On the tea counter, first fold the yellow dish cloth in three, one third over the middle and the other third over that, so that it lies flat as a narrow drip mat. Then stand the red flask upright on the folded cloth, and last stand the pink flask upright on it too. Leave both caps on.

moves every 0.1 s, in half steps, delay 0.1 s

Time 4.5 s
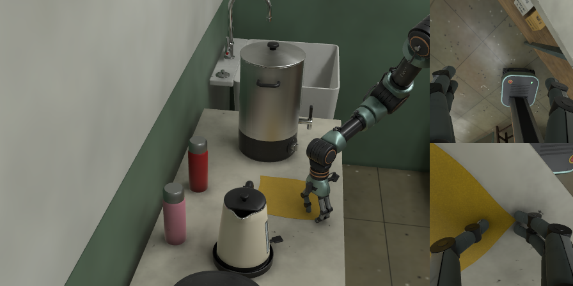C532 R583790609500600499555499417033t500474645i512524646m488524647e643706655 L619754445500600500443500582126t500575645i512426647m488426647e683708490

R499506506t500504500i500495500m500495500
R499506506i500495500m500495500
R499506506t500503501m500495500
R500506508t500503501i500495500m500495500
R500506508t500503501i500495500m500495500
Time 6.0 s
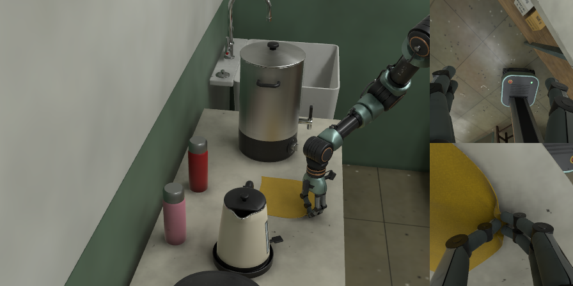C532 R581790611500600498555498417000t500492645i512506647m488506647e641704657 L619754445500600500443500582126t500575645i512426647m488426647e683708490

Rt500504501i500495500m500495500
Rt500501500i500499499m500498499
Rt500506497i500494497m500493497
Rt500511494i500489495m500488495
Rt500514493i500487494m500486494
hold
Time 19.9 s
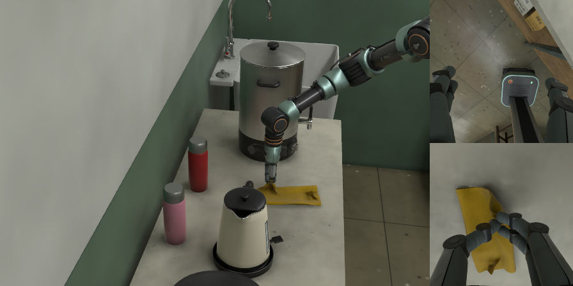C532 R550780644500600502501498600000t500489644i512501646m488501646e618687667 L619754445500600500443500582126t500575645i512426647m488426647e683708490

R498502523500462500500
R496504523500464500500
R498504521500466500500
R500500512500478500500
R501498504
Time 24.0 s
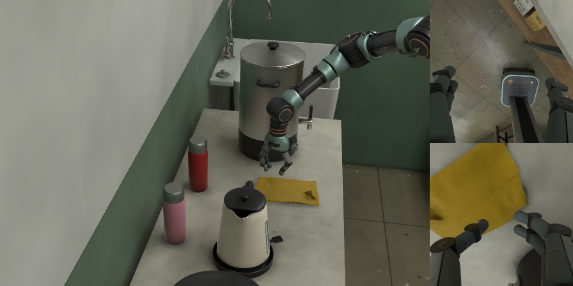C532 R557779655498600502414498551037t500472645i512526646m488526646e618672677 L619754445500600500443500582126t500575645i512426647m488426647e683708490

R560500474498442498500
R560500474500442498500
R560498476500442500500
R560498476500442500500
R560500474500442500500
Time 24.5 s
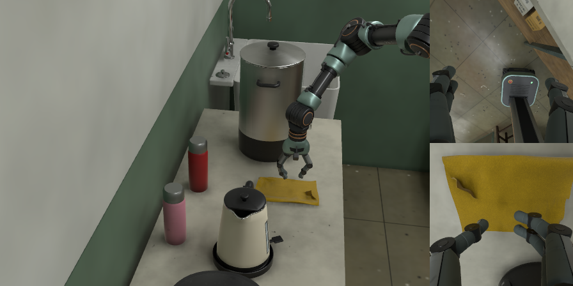C532 R573779648498600500400498498037t500472645i512526646m488526646e619663681 L619754445500600500443500582126t500575645i512426647m488426647e683708490

R560500474500442500500
R560498474500442500500
R558498474500444500500
R557500477500446500500
R536498487500466498500
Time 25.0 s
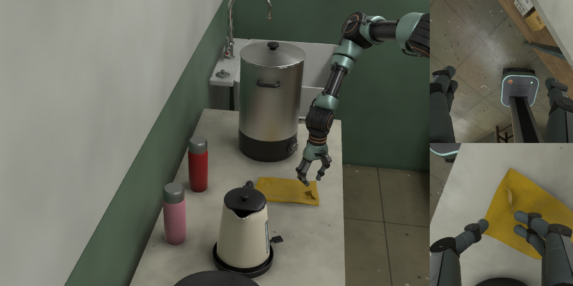C532 R588780641498600499415498448037t500472645i512526646m488526646e622661683 L619754445500600500443500582126t500575645i512426647m488426647e683708490

R515498495
hold
hold
hold
hold
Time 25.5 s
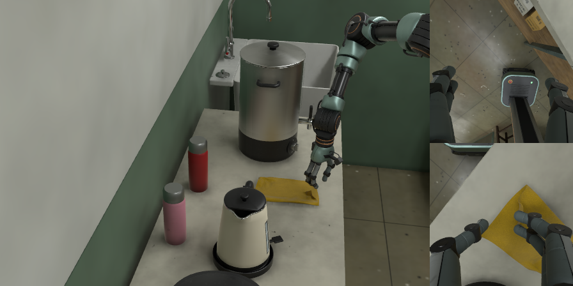C532 R591780640499600499421499439037t500472645i512526646m488526646e623662683 L619754445500600500443500582126t500575645i512426647m488426647e683708490

R507506503
R509516504
R509520504500500502500
R504518501
R497518496
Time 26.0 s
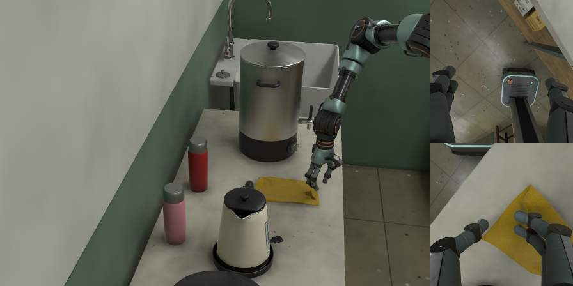C532 R592784641499600499421498439037t500472645i512526646m488526646e630669683 L619754445500600500443500582126t500575645i512426647m488426647e683708490

R490514492
R488512490
R489512488
R492512491
R495510493
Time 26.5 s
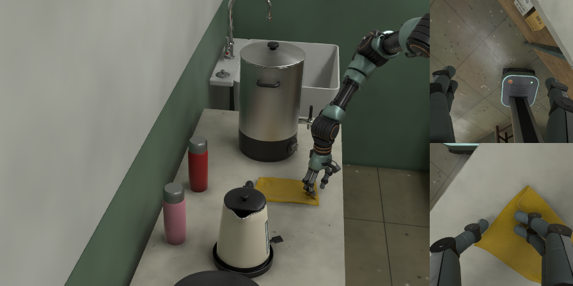C532 R589788639499600499421498439037t500472645i512526646m488526646e636678679 L619754445500600500443500582126t500575645i512426647m488426647e683708490

R497508494
R499508496
R502504498
hold
R502492500
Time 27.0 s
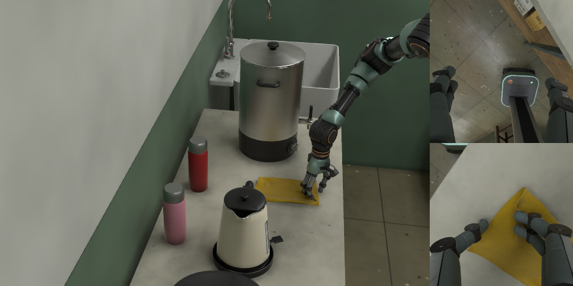C532 R588790638498600499421498439037t500472645i512526646m488526646e637681678 L619754445500600500443500582126t500575645i512426647m488426647e683708490

R500480502
R498470500
R497464496
R496462491
R494466491
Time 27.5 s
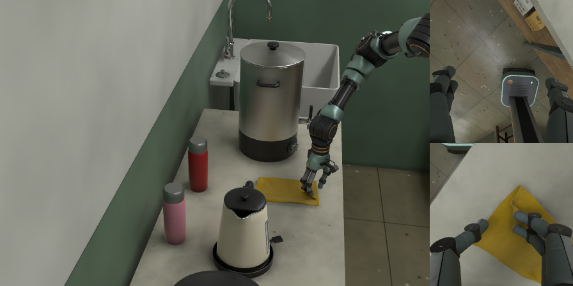C532 R587785638498600499421498439037t500472645i512526646m488526646e632675680 L619754445500600500443500582126t500575645i512426647m488426647e683708490

R497480494
hold
hold
hold
hold
R509512506
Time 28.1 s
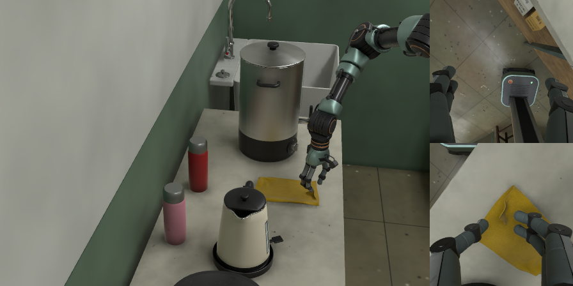C532 R586780637498600499421498439037t500472645i512526646m488526646e627669682 L619754445500600500443500582126t500575645i512426647m488426647e683708490

R516524511
R519530513
R519526513
R518522511
R514518509
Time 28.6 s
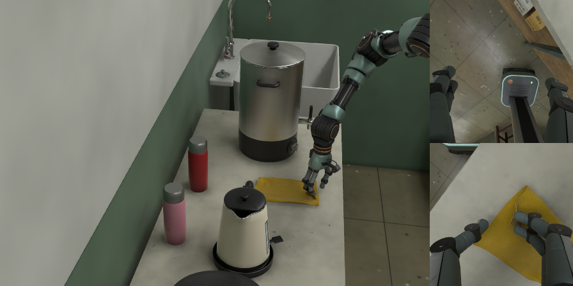C532 R590787639498600499421498439037t500472645i512526646m488526646e634675681 L619754445500600500443500582126t500575645i512426647m488426647e683708490

R509514504
R509512502
R507506503
R507500503
R503492504
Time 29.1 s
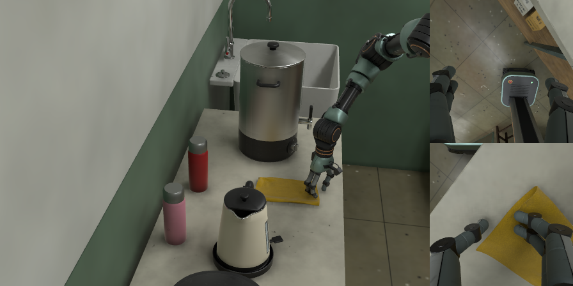C532 R592790640498600499421498439037t500473645i512526646m488526646e638678680 L619754445500600500443500582126t500575645i512426647m488426647e683708490

R500480500
R495468495
R490464490
R485466485
R482472483
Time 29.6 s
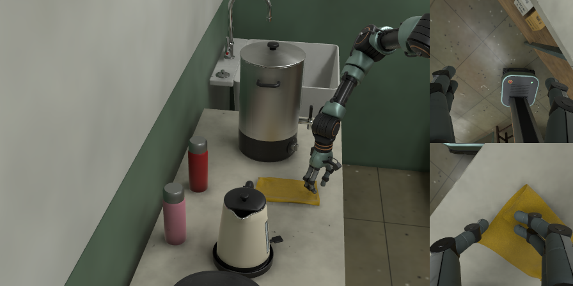C532 R590784639498600499421498439037t500472645i512527646m488526646e632672682 L619754445500600500443500582126t500575645i512426647m488426647e683708490

R489484488
R497492496
hold
hold
R478498512500524500500
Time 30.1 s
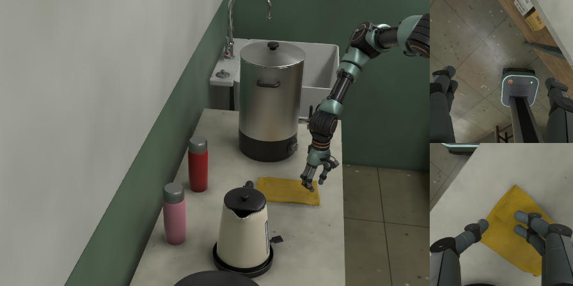C532 R587781638498600499421498439037t500472645i512527646m488526646e628669682 L619754445500600500443500582126t500575645i512426647m488426647e683708490

R452498526500550500500
R441498530500562500500
R441498532500560500500
R441498532500560500500
R443498532500560500500
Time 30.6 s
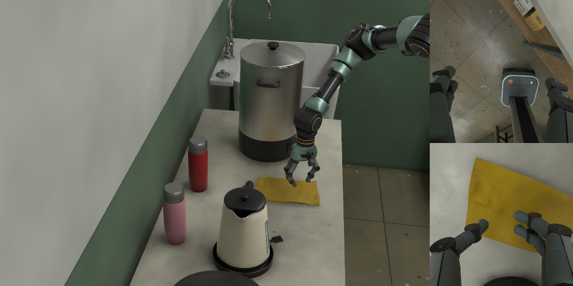C532 R572781645499600500401499486037t500472645i512527646m488526646e623671680 L618754445500600500443500582126t500575645i512426647m488426647e683708490

R445498531500560500500
R443498532500560500500
R443498530500560502500
R441496530502560502500
R443496532502560502500
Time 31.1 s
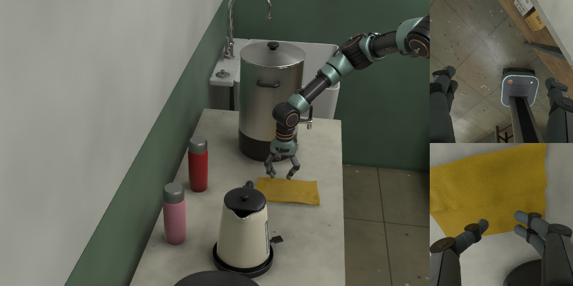C532 R558781653499600500407499536037t500472645i512527646m488526646e620676676 L619754445500600500443500582126t500575645i512426647m488426647e683708490

R443498532500560502500
R443498532500560502500
R449496528502554502500
R469496516502534502500
hold
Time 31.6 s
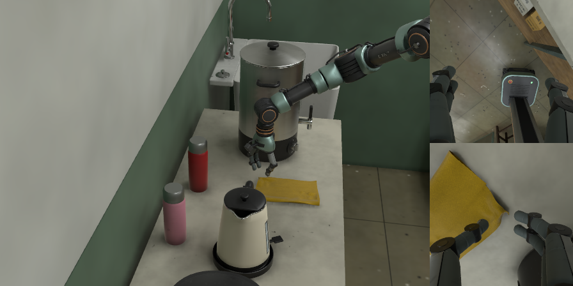C532 R542781661499600501439499579037t500472645i512527646m488526646e613685666 L618754445500600500443500582126t500575645i512426647m488426647e683708490

R502498502
hold
R504496499500500500500
hold
R502500500
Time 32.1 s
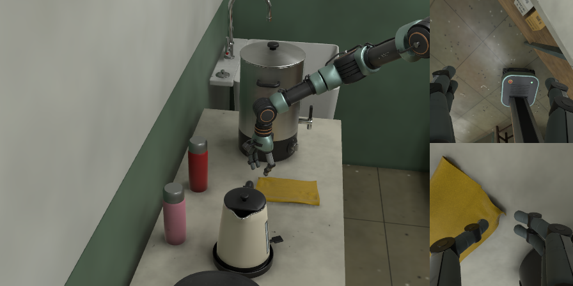C532 R543781661499600502439498580037t500472645i512527646m488526646e613685666 L619754445500600500443500582126t500575645i512426647m488426647e684709490

R500520502
R502538500
R504536497
R504524499
R502518502
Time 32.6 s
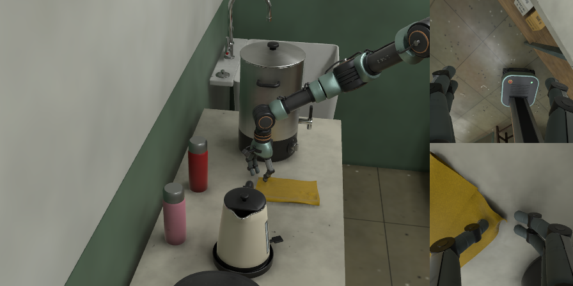C532 R542788661500600501439499579037t500472645i512527646m488526646e612690660 L618754445500600500443500582126t500575645i512426647m488426647e683709490

R502514500
R504506499
R504506499
Rt500499501
hold
Rt500502501i500496500m500496500
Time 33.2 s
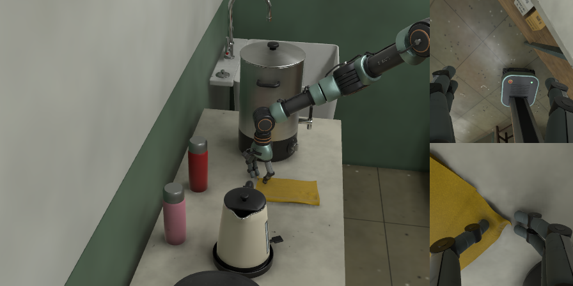C532 R542790661500600501439499579036t500473645i512526646m488526646e611692658 L619754445500600500443500582126t500575645i512426647m488426647e683708490

R504506499t500504501i500495500m500495500
R506506497
R506506497t500504500i500495500m500495500
R506506497t500504500i500495500m500495500
R506506497t500504500i500495500
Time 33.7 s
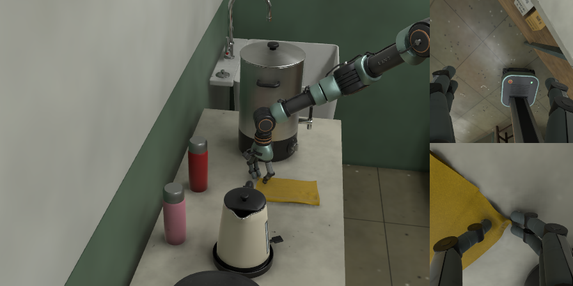C532 R543790660500600501439499579026t500477645i512521646m488521646e612692658 L619754445500600500443500582126t500575645i512426647m488426647e683708490

R506506497i500495500m500495500
R507506496t500503501i500495500m500495500
R507506496t500503501i500495500
R507506496t500503501i500495500m500495500
R507506496t500503501i500495500m500495500
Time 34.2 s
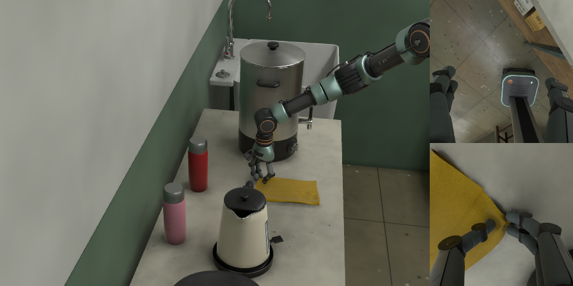C532 R544790659499600501439499579014t500483645i512514646m488514646e613692659 L619754445500600500443500582126t500575645i512426647m488426647e683708490

R507506496t500503501i500495500m500495500
R508506498t500503501i500495500m500495500
R506506499t500503501i500495500m500495500
Rt500504501i500495500m500495500
Rt500504501i500495500m500495500
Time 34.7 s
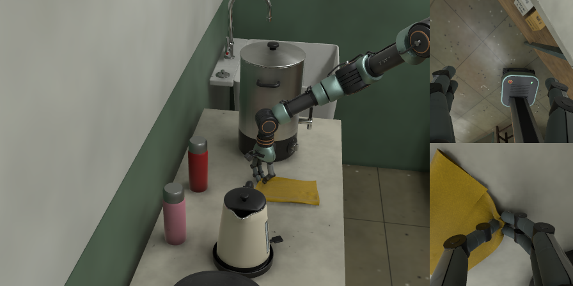C532 R545790658499600501439498579000t500490645i512507647m488507647e614692659 L619754445500600500443500582126t500575645i512426647m488426647e683708490

Rt500504500i500495500m500495500
Rt500502500i500495500m500494500
Rt500503499i500497499m500497499
Rt500509497i500493497m500493497
R513498495500508500500t500514494i500490495m500490495
R524484485500516500500t500515493i500489494m500489494
R527472480500520500500
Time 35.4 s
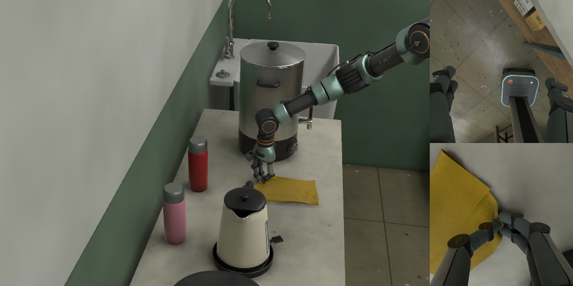C532 R546790657499600502442498582000t500492646i512504647m488504647e616691662 L619754445500600500443500582126t500575645i512426647m488426647e683709490

R528464478500522500500
R528468474500524500500i500489495m500489495
R523474471500526500500
R513484471500528500500
R502494471498532500500
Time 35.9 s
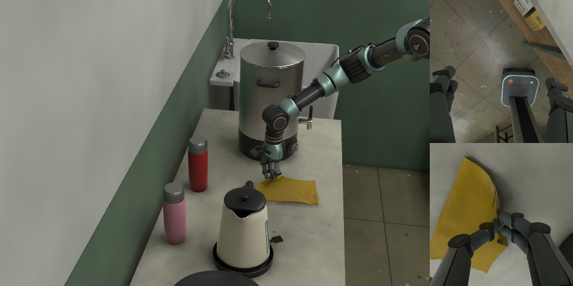C532 R552783651499600502461498592000t500493645i512504647m488504647e619685669 L619754445500600500443500582126t500575645i512426647m488426647e683708490

R500498467498536500500
R499500465500538500500
R499500465500538500500
R500500467500536500500
R498500470500536500500
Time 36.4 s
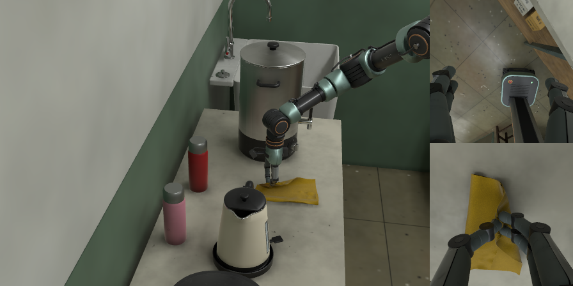C532 R551783643500600502490498600000t500493645i512504647m488504647e619689666 L618754445500600500443500582126t500575645i512426647m488426647e683708490

R497502472500536500500
R491502477500536500500
R489502484500536500500
R486504491500536500500
R486504491500536500500
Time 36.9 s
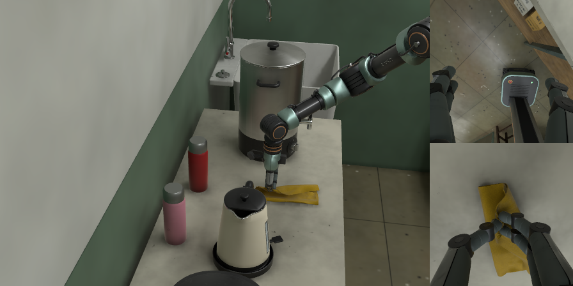C532 R548784636501600502527498596000t500493645i512504647m488504647e617695659 L619754445500600500443500582126t500575645i512426647m488426647e683709490

R484502493500536500500
R482502493500536502500
R484506499500528502500t500513494
R483508507500518500500
R481508516500510500500
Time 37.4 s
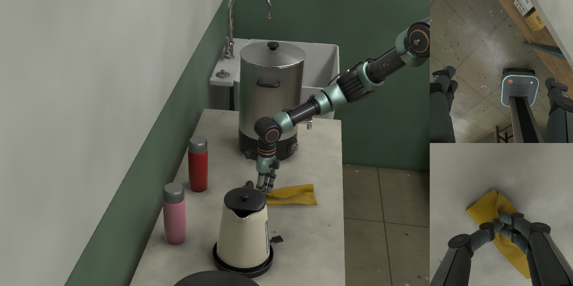C532 R544786635501600501553498585000t500493645i512504647m488504647e615697654 L619754445500600500443500582126t500575645i512426647m488426647e683709490

R482508522
R489506516
hold
hold
hold
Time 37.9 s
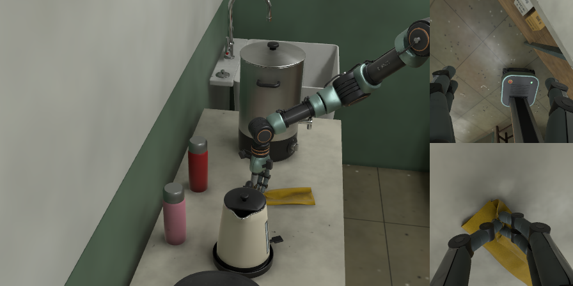C532 R540788639502600501557498582000t500493645i512504647m488504647e611697651 L618754445500600500443500582126t500575645i512426647m488426647e683709490

R510480498500480502500
R514466497500462500500
R515466503500454500500
R512474510500454500500
R509480517500452500500
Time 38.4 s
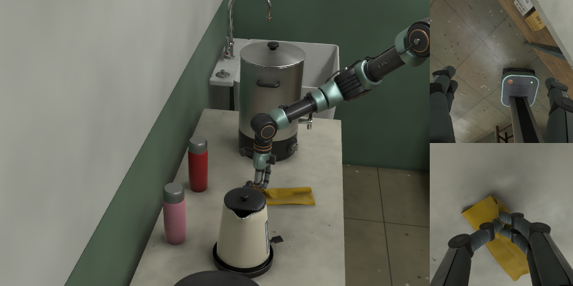C532 R542783639501600501537498593000t500493645i512504647m488504647e613695656 L619754445500600500443500582126t500575645i512426647m488426647e684709490

R508486519500452500500
R504490522500454500500
R503492524500454500500
R497496527500454500500
R491504528500454500500
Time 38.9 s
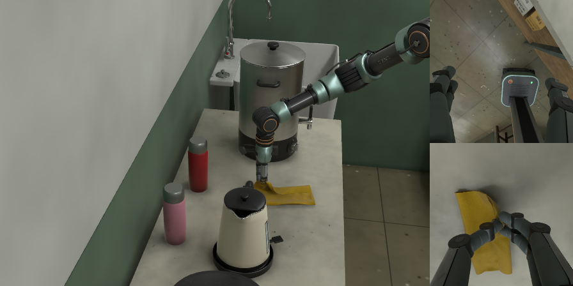C532 R543780644500600502495498600000t500493645i512504647m488504647e614690661 L619754445500600500443500582126t500575645i512426647m488426647e683709490

R485508529500454500500
R483510528500456500500
R479514529500458500500
R475516527500462502500
R472514526500466502500
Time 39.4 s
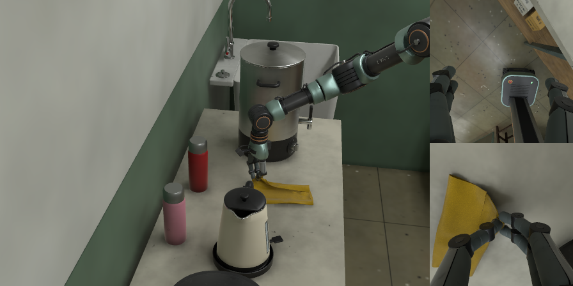C532 R538783652500600501455499589000t500493645i512504647m488504647e610691658 L619754445500600500443500582126t500575645i512426647m488426647e683709490

R474514523500472500500
R474514521502476500500
R477512517502478502500
R487506509500486502500
hold
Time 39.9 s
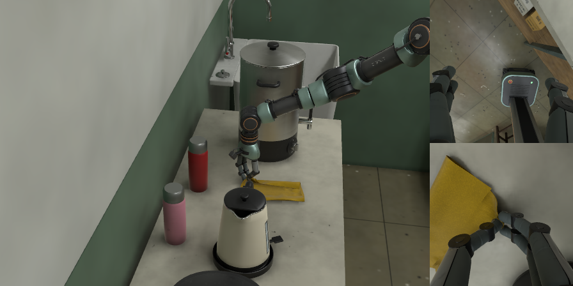C532 R530788658499600501434499575000t500493645i512504647m488504647e601692647 L618754445500600500443500582126t500575645i512426647m488426647e683709490

hold
hold
hold
R501498504t500512494
R499502506t500505496i500497497m500497497
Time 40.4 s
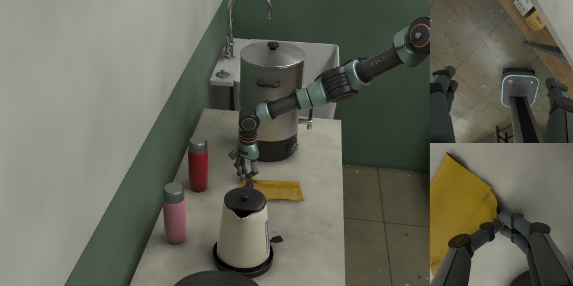C532 R530788658499600501433498574000t500493645i512504647m488504647e600692646 L619754445500600500443500582126t500575645i512426647m488426647e684709490

R500502508t500490500i500512500m500512500
R502498510t500481500i500521500m500521500
R500490510t500479501i500523500m500523500
R500484510i500515500m500515500
R500474508t500494500
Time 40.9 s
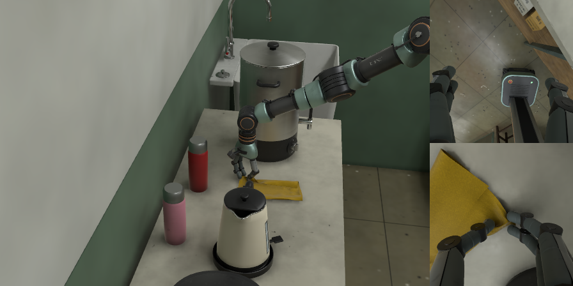C532 R529788661499600501433498574025t500478645i512520647m488520647e597690644 L618754445500600500443500582126t500575645i512426647m488426647e683709490

R504466507500502500500t500499500i500502500
R521462502500512500500
R540464498500524500500
R556474497500536500500
R560484496500548500500
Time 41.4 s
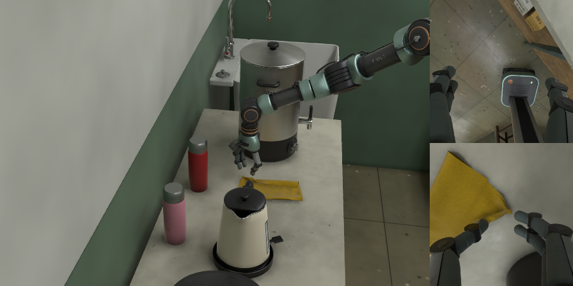C532 R534780662499600502442498581038t500472645i512527646m488527646e608687660 L618754445500600500443500582126t500575645i512426647m488426647e684709490

R560494494498556500500
R560500496498562500500
R563502498498566500500
R563502498500566500500
R563500498500566498500
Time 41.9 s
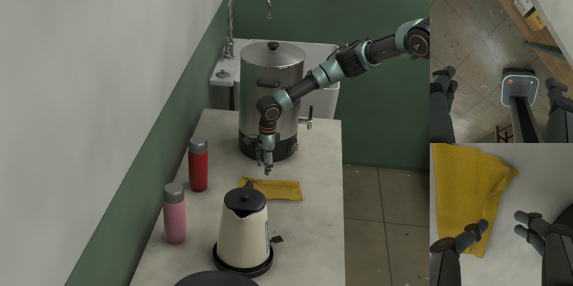C532 R550780661500600502492498600037t500472645i512527646m488527646e617678673 L619754445500600500443500582126t500575645i512426647m488426647e683708490

R561500498498564498500
R561502500498564500500
R561502498500564500500
R561502498500566500500
R559502499500562500500
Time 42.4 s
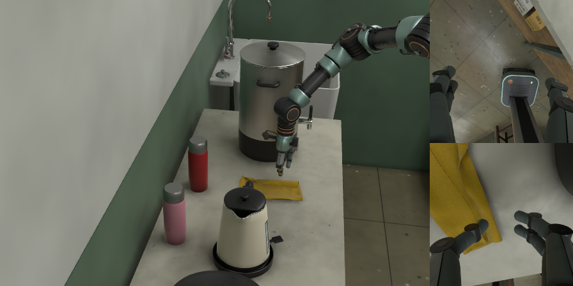C532 R565781661501600501549498587037t500472645i512527646m488527646e619666680 L619754445500600500443500582126t500575645i512426647m488426647e683708490

R542500498500542500500
hold
hold
hold
R461496499500488500500
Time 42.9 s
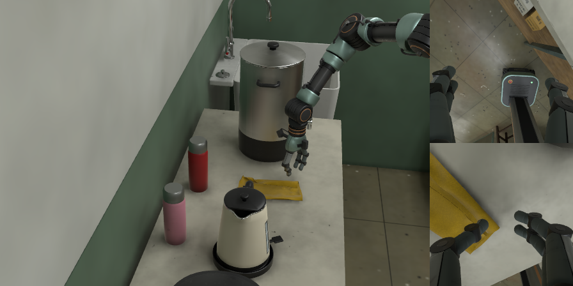C532 R572781661501600501569498573037t500472645i512527646m488527646e618662681 L619754445500600500443500582126t500575645i512426647m488426647e683708490

R420496497500478500500
R403496495500472500500
R403496493500472500500
R403496493500472502500
R405496492500472502500
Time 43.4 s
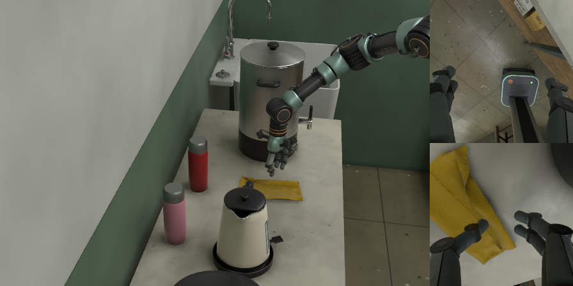C532 R550781660502600501552498585037t500472645i512527646m488527646e615683669 L619754445500600500443500582126t500575645i512426647m488426647e683708490

R422502497502478502500
R437510500502486502500
R458516504
R473520505500498502500
R491524506
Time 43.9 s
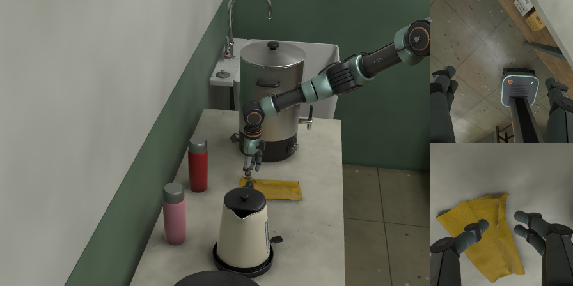C532 R533784660501600501540498592037t500472645i512527646m488527646e603691651 L618754445500600500443500582126t500575645i512426647m488426647e684709490

R505524505
R509516506
R513506506
R518500509
R525496511
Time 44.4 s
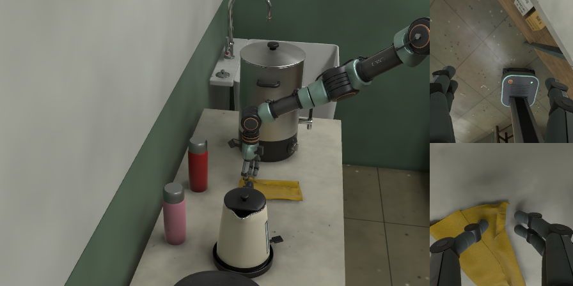C532 R533789661501600501540499592037t500472645i512527646m488527646e602692648 L619754445500600500443500582126t500575645i512426647m488426647e684709490

R533496512
R543498514
R547498513
R549496509
R548496507
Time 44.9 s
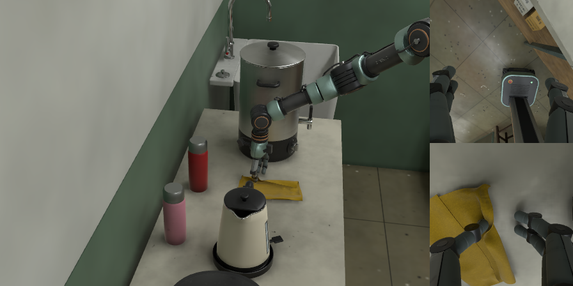C532 R542789664501600502540498592037t500472645i512527646m488527646e611691658 L619754445500600500443500582126t500575645i512426647m488426647e683709490

R549496503
R551496500
R549496501
R531498500
R512498500
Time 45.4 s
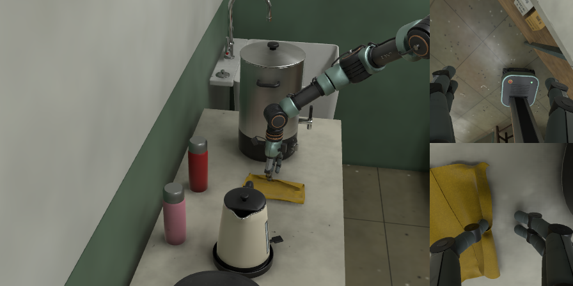C532 R555789665501600502540498592037t500472645i512527646m488527646e619685670 L619754445500600500443500582126t500575645i512426647m488426647e683708490

hold
hold
hold
R504492501507500496500
R507486505515500493500
